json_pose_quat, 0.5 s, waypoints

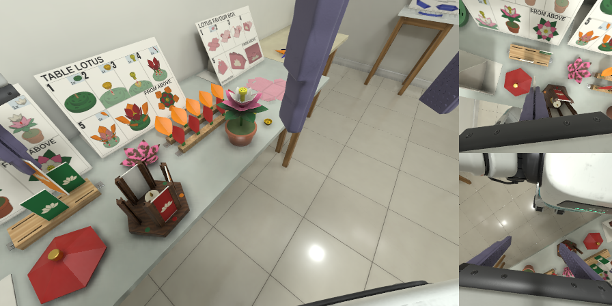R 263 -155 448, 0 0 -100, 0 100 0, 128. L 439 321 249, 0 1 -100, 88 -48 0, 2. Base. Camera 147 -14 543, 65 -12 -75, -18 -98 0
{"right": {"position": [0.263, -0.155, 0.448], "rotation": [0.000, 0.000, -1.000, 0.000], "gripper": 0.128}, "left": {"position": [0.439, 0.321, 0.249], "rotation": [0.003, -0.861, -0.509, -0.003], "gripper": 0.002}, "base": [0.000, 0.000, 0.000]}

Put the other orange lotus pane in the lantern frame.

{"right": {"position": [0.262, -0.155, 0.449]}, "left": {"position": [0.430, 0.212, 0.249], "rotation": [0.003, -0.988, -0.155, -0.002], "gripper": 0.000}}
